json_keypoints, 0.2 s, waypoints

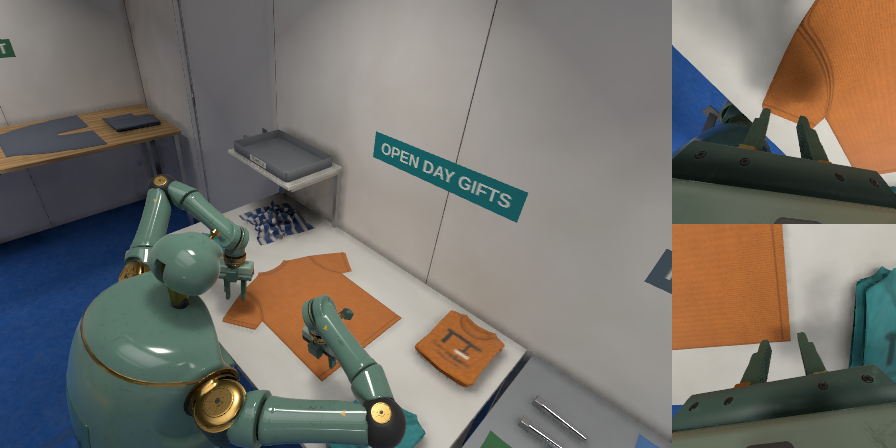R 448 -184 78, 15 1 -99, 19 -98 1, 38. L 369 182 80, -15 -13 -98, 74 -68 -2, 38. Base. Camera -9 -687 997, 56 61 -56, 76 -65 5
{"right": {"points": [430.4, -186.0, 196.4, 442.8, -156.0, 77.3, 453.7, -212.6, 78.1]}, "left": {"points": [386.5, 197.9, 197.6, 390.2, 162.2, 79.5, 347.5, 201.4, 80.5]}, "base": [0.0, 0.0, 0.000]}

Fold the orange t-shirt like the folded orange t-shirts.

{"right": {"points": [419.8, -172.3, 182.4, 437.2, -143.1, 63.8, 442.6, -200.5, 64.5]}, "left": {"points": [375.3, 184.7, 184.1, 372.0, 144.7, 67.4, 335.2, 189.4, 67.5]}}
